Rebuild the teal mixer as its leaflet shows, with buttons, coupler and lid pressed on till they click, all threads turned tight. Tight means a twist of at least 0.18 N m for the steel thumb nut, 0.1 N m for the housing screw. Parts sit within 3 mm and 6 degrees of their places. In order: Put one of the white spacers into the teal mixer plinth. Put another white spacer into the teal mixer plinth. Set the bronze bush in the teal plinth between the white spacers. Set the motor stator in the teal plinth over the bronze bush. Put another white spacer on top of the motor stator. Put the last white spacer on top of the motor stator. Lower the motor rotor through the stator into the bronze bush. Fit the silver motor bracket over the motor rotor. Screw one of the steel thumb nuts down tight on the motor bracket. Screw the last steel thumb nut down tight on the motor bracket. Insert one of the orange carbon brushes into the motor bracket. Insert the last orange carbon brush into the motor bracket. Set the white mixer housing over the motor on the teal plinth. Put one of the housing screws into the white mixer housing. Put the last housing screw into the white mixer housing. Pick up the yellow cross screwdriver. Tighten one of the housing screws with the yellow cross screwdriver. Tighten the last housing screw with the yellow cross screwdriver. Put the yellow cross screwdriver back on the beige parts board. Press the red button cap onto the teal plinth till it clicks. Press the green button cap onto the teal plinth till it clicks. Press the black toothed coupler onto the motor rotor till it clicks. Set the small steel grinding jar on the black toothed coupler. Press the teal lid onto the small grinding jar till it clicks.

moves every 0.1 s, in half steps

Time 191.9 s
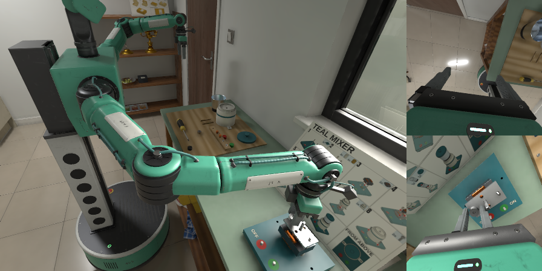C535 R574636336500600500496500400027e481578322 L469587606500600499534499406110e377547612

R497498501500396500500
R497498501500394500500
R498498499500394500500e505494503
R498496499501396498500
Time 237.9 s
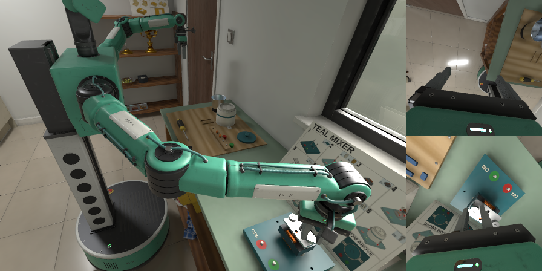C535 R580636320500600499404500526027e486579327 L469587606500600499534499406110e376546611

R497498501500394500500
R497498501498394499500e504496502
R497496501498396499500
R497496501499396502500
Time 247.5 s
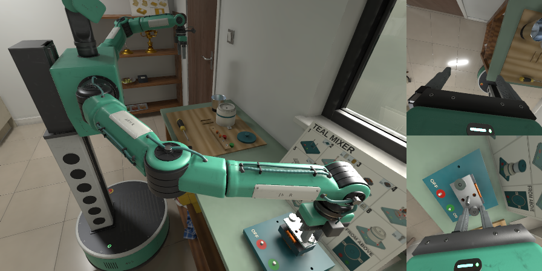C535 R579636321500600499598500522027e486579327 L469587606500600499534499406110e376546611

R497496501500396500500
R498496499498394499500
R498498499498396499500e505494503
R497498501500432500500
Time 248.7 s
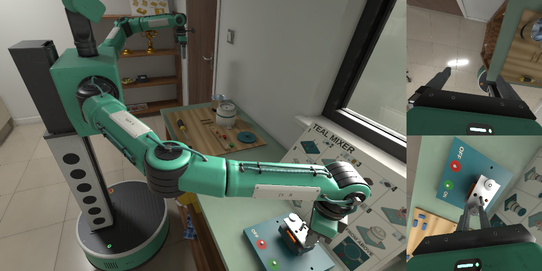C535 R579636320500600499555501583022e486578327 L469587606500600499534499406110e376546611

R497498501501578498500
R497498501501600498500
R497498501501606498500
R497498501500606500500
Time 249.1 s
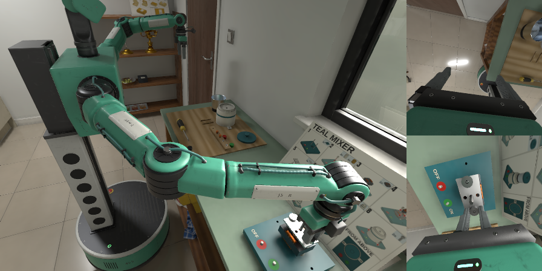C535 R580636320501600499597499523022e486579326 L469587606500600499534499406110e376546611

R497498501500602500500e506496505
R497498501501580498500
R497498501501554498500
R497498501500540500500
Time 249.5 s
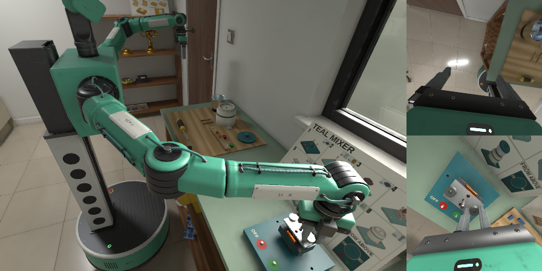C535 R580636320501600498595499470022e486579326 L469587606500600499534499406110e376546611

R497498501500534500500
R497498501500534500500
R497498501501536498500
R497498501501558498500
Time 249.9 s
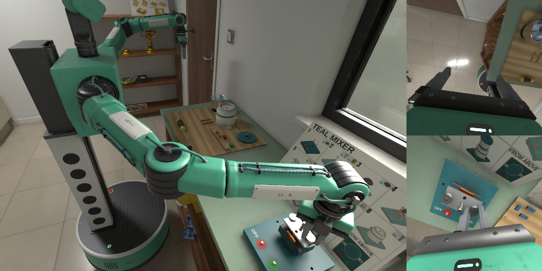C535 R580636320501600498582498443022e486579326 L469587606500600499534499406110e376546611

R497498501500586500500
R497498501500602500500e504496506
R497498501501606498500
R497498501501606498500
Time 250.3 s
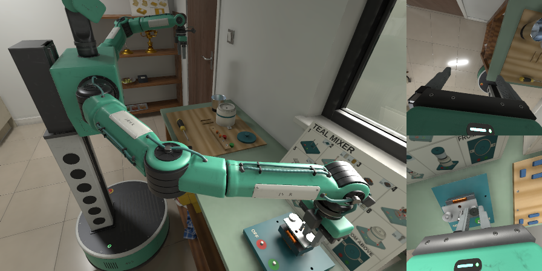C535 R580636320501600498520498402022e486579327 L469587606500600499534499406110e376546611

R497498501501602498500
R497498501501580498500
R497498501500554500500
R496498503502540501500e508494506
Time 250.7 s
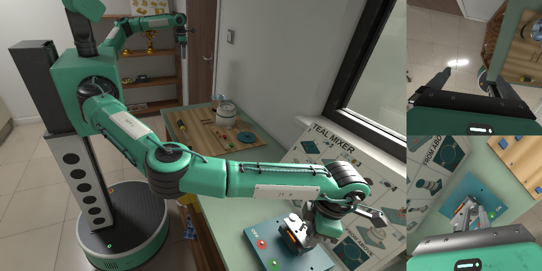C535 R580636320500600498466498406022e486579327 L469587606500600499534499406110e376546611

R496498503501534498500
R496498503501534498500
R497498501500536500500
R496498503502558501500
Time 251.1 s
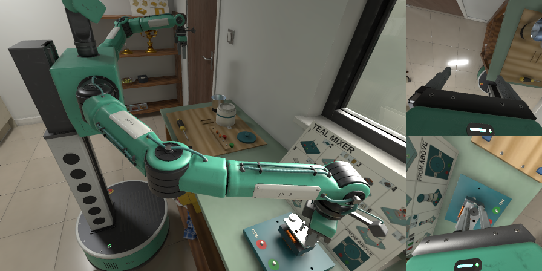C535 R580636320500600498440498420022e486579327 L469587606500600499534499406110e376546611

R496498503501586498500
R496498503501602498500
R496498503503606499500e504498504
R496498503503606499500
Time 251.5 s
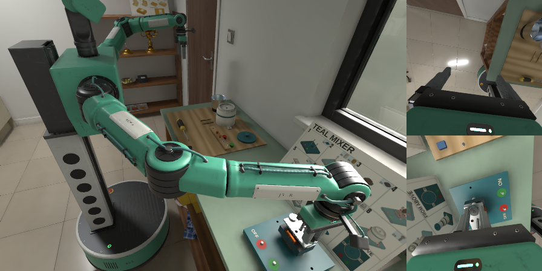C535 R580636320500600499401500484022e486579327 L469587606500600499534499406110e376546611

R496498503500604500500
R496498503500604500500
R497496501500486500500
hold
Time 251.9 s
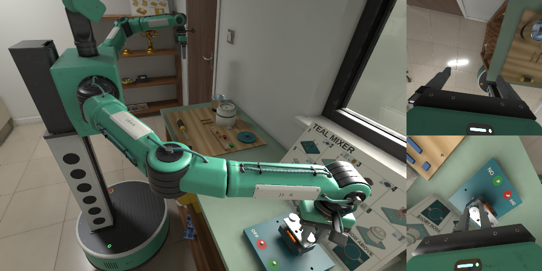C535 R580636321499600498400500509023e487579327 L469587606500600499534499406110e376546611

hold
hold
hold
R498498499500502500493
hold
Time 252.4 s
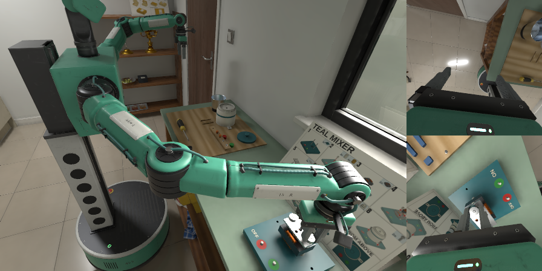C535 R580636321500600499400500508022e487580327 L469587606500600499534499406110e376546611

hold
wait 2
R496498498500512500500
R496498498500524500500
R496498498500530500500
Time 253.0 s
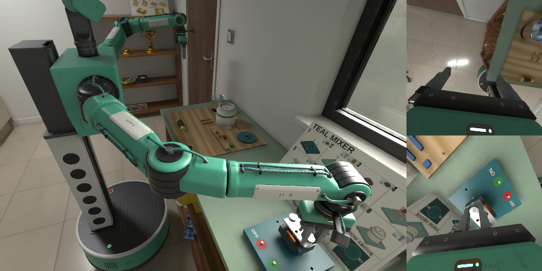C535 R580636321499600499401500516021e487580327 L469587606500600499534499406110e376546611

R496498498498530499500
R496498498498520499500
hold
hold
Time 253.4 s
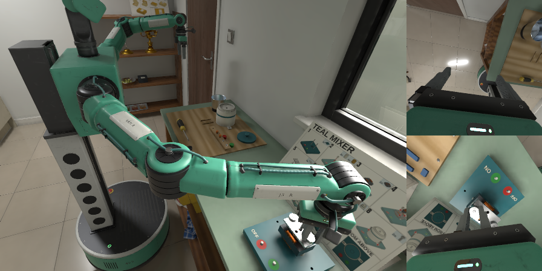C535 R580636320500600498404500529022e487580327 L469587606500600499534499406110e376546611

R496498498500504500510
R496498498500502500507
hold
hold
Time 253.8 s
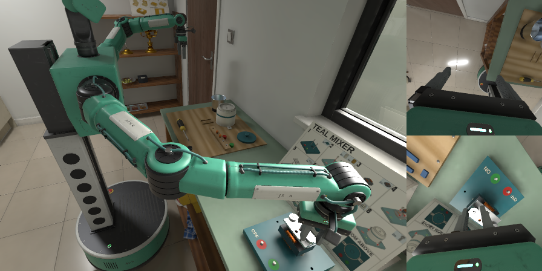C535 R579636320500600498405500530029e486580327 L469587606500600499534499406110e376546611

R498494504
R498476504
R496454503e504482502
R493436514500498500500e497476501
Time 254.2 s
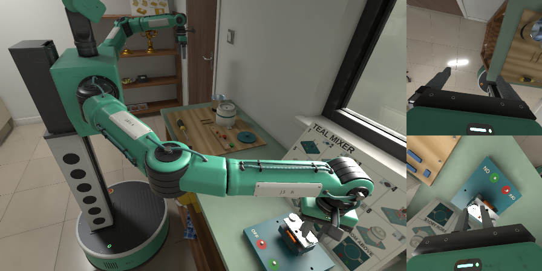C535 R579631320500600498405500530029e486578327 L469587606500600499534499406110e376546611

R486428533500492500500e496480496
R477450560500478500500e486488488
R469478585500462500500e481496484
R464498598500456500500
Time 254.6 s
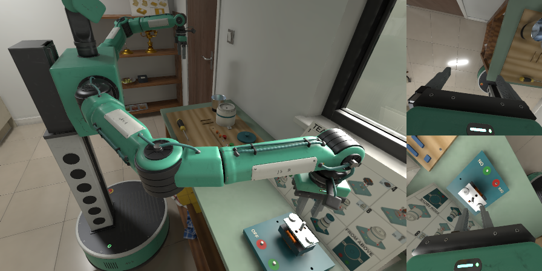C535 R575621333500600498401500514029e483575324 L469587606500600499534499406110e376546611

R464510600502458501500
R463514602502458501500
R465514603502458501500
R465514603502460501500
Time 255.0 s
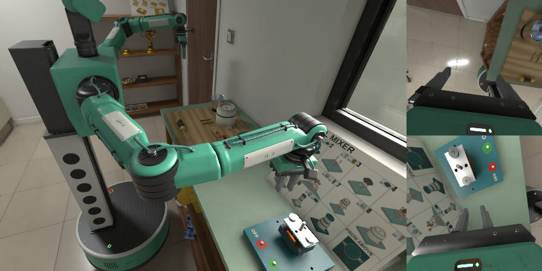C535 R568624355500600498402500482029e481577322 L469587606500600499534499406110e376546611

R463514602502460501500e512502508
R464512600502458501500e516500512
R464512600500458500497e522502520
R464514600500460500500e525502521
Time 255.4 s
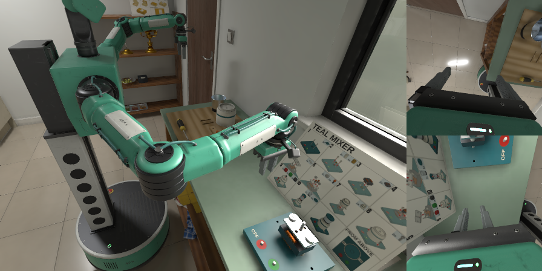C535 R560627378501600499412500452025e484577324 L469587606500600499534499406110e376546611

R464514600502460501500
R464512600502460501500
R464512600502460501500
R464514600502460501500
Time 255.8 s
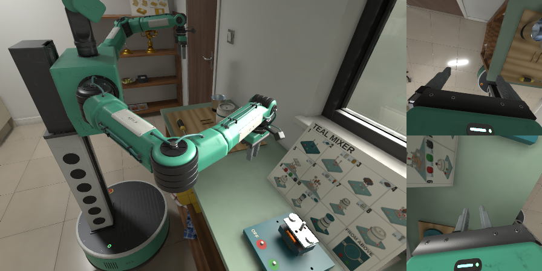C535 R552631400500600499431500427026e490578331 L469587606500600499534499406110e376546611

R464514598500460500500e539504546
R464512600500458500500e541502552
R464512600502458501500e541506556
R464514600502460501500e541508561
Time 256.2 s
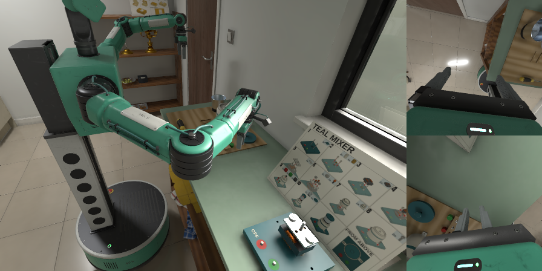C535 R545634422500600500458500409026e499579341 L469587606500600499534499406110e376546612

R464514600500460500500e542506568
R464514598500460500500e540506571
R464512598502460501500
R463512598502460501500
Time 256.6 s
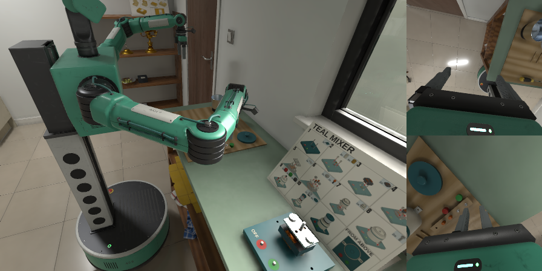C535 R537637445500600500487500401026e507581356 L469587606500600499534499406110e376546611

R462514599500460500500
R463514598500460500500
R465514597502460501500e524504586
R466516590503462499500e519506583
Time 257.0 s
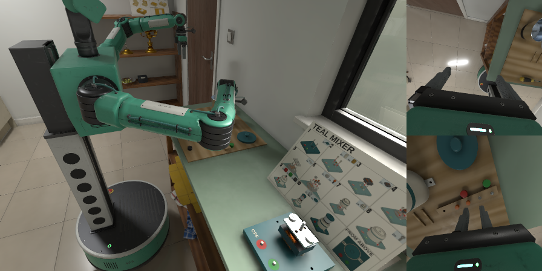C535 R529641467499600500519500402026e514583375 L469587606500600499534499406110e376546611

R471518577501468498500e514510576
R481524547500480500500
R492528516
R498520499
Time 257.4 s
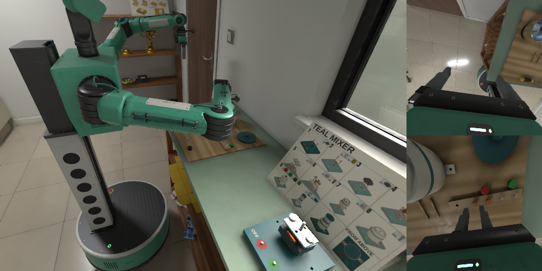C535 R525646478500600499534499406026e516585386 L469588607500600499534499406110e376546611

R499506497
hold
R498498499
hold
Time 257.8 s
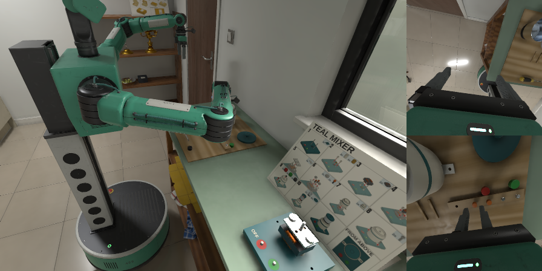C535 R525647478500600500534500406026e516586386 L469587606500600499534499406110e376546611

hold
hold
hold
R500498496
R501500494
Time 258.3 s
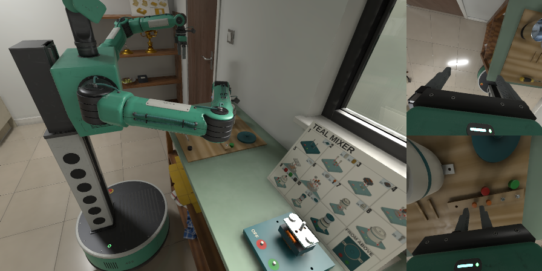C535 R525647478500600500534500406026e516586386 L469587606500600499534499406110e376546611

hold
hold
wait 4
R498516499501498498500
R498532499503496499500
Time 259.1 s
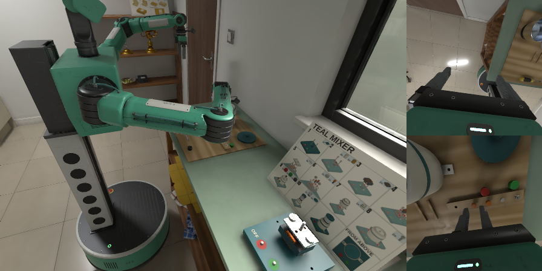C535 R525649478500600500534500406026e516587386 L469587606500600499534499406110e376546611

R499534497
R499528497
R498514499
hold
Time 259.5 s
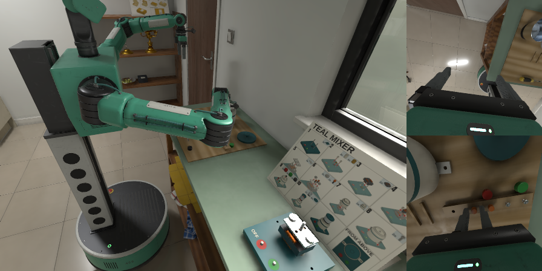C535 R525655478500600501536501407026e515590386 L469587606500600499534499406110e376546611

R499498497
R499500497500500500484
hold
R499498497
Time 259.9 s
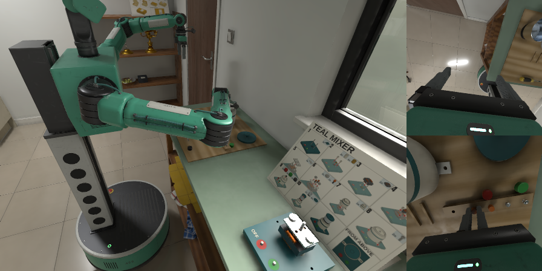C535 R525655478500600501536501407013e515590386 L469587606500600499534499406110e376546611

hold
R499496497
R499482497
R499466497
R499462497
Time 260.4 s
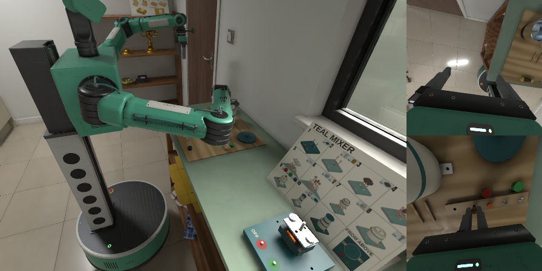C535 R526651478500600501536501407013e515589385 L469587606500600499534499406110e376546611

R498470499
R499484497
R499494497
hold
hold
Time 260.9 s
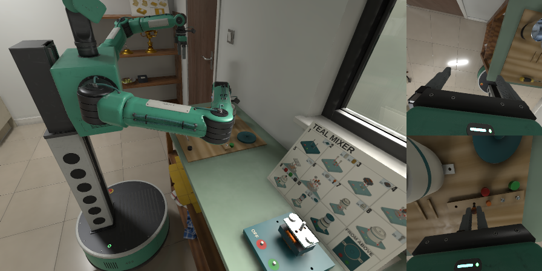C535 R526648478500600501535501407013e515587385 L469587606500600499534499406110e376546611

R500476491
R506454479e500476487
R517454448e495472460
R528466416e487482431
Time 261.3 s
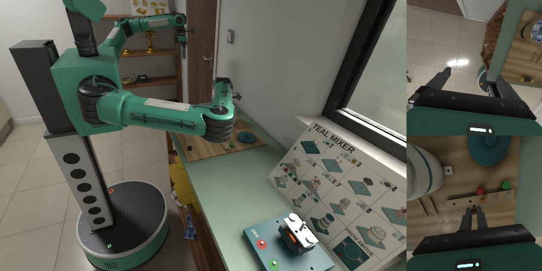C535 R527641473500600500535500407013e515583380 L469588607500600499534499406110e376546611

R534474401e481486417
R535480397
R537484398
R536480400
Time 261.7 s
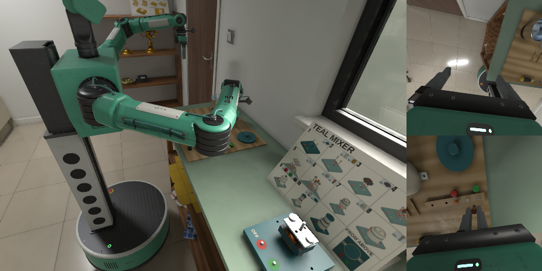C535 R535636451500600501536501407013e509580361 L469587606500600499534499406110e376547611

R535482399e467488428
R535482399498500499500
R535484397
R535484397
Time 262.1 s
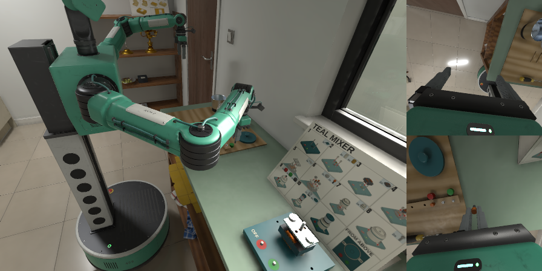C535 R543633429500600500536500407013e501578345 L468587606500600499534499406110e376546612

R536482400
R536482400
R534482401
R534482401e469490463 Le505498498
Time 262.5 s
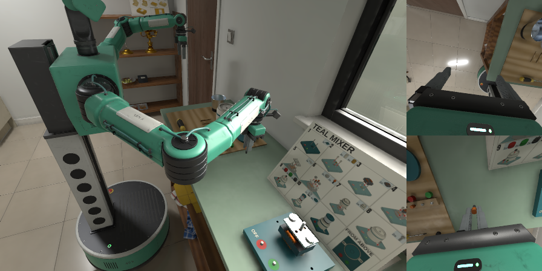C535 R552629407500600500536500407013e493578334 L469587606500600499534499406110e376546612

R535482399e472490466
R535482399e475496474
R534482401e478498478
R536480402e480496481
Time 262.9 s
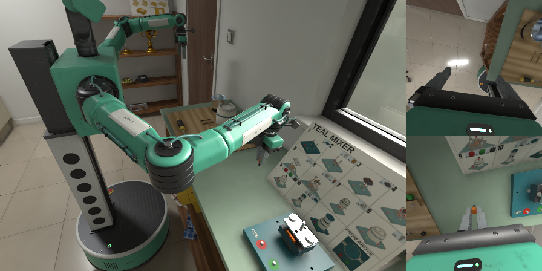C535 R560625384500600500536500407013e486576327 L469587606500600499534499406110e376546611

R536482402e485496486
R534482401e487496489
R534482401e494496495
R534482401e502496501
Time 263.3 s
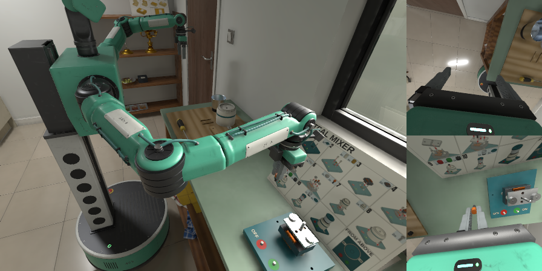C535 R568622362500600500536500407013e483575324 L469587606500600499534499406110e376546611

R534482401e504494504
R534484401e509494509
R533490402e513496513
R532502409e522496520
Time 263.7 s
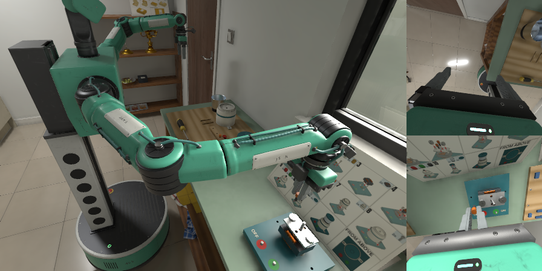C535 R576619340499600500536501407013e484574325 L469587606500600499534499406110e376546611

R525530432
R514552458
R505550480
R500536496
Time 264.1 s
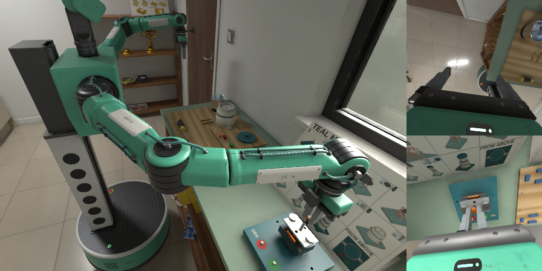C535 R580628329499600500536500407013e487576327 L469587606500600499534499406110e376546611

R499516502
hold
hold
R497498501
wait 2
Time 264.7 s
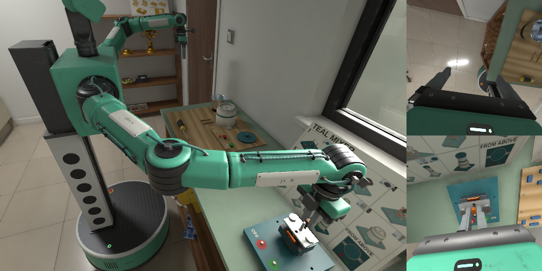C535 R580630329500600500536500407013e487577327 L469587606500600499534499406110e376546611

hold
hold
R496496503
R496496504
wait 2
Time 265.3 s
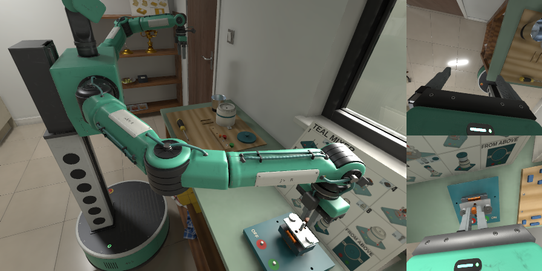C535 R580630330500600500535500407013e486577327 L469587606500600499534499406110e376546611

hold
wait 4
R498502499
R499506497500498500500
R498508499
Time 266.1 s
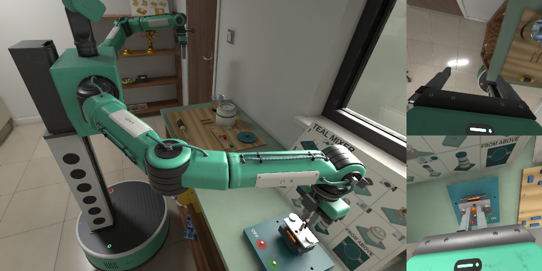C535 R580631329500600500536500407013e487577327 L469587606500600499534499406110e376546611

R497508501
R497508501
R497508501
R497510501
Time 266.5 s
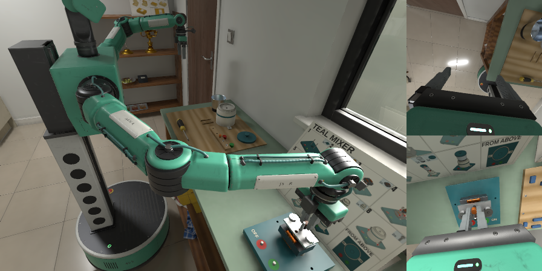C535 R580634329500600500536500407013e487578327 L469587606500600499534499406110e376546611

R497510501
R498508499
R498508499
R497508501
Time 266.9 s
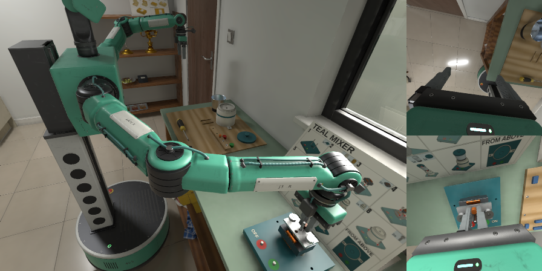C535 R580636329500600500536500407013e487579327 L469587606500600499534499406110e376546611

R497506501
hold
hold
R497496501498500499510
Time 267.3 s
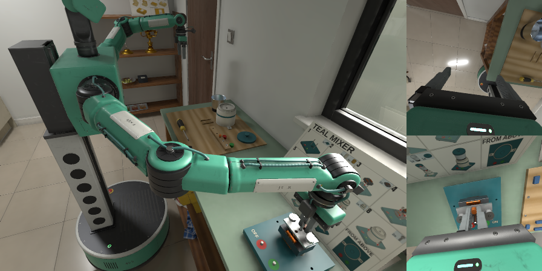C535 R580637329500600500536500407013e487579327 L469587606500600499534499406110e376546611

R497496501498500499508
hold
hold
hold
R497482501
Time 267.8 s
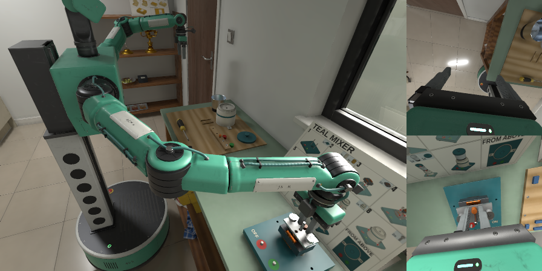C535 R580637329500600499536499407021e487579327 L469587606500600499534499406110e376546611

R497460501
R496438504
R494422513
R483432539
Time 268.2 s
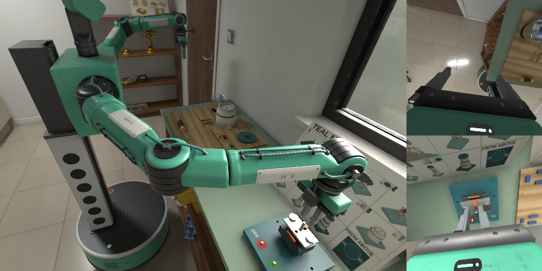C535 R580625331500600499536499407021e486576327 L469587606500600499534499406110e376546611

R473456567e488484492
R466482586
R464502596
R462516599502500501500
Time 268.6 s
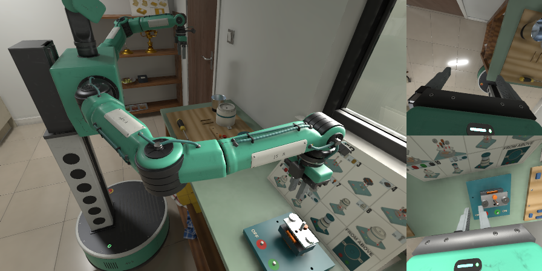C535 R573620348500600499536498407021e483575324 L469587606500600499534499406110e376546611

R463518598
R462516599
R462516599e510502512
R462518599e517500515
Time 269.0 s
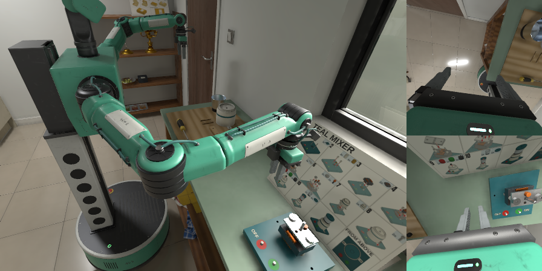C535 R565624370500600499536499407021e484576325 L469587606500600499534499406110e376546611

R463518598e520504519
R463518598e524506523
R463516598e529504528
R461516597
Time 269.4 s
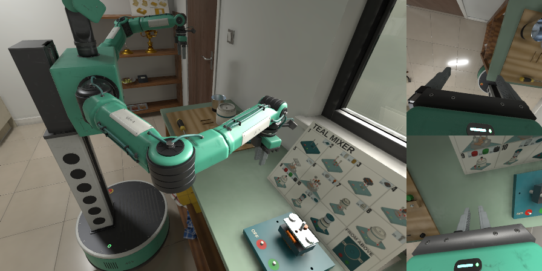C535 R557628392500600499536499407021e488577329 L469587606500600499534499406110e376546611

R460516598502500501503
R462516599
R463516598
R464516596e540504554
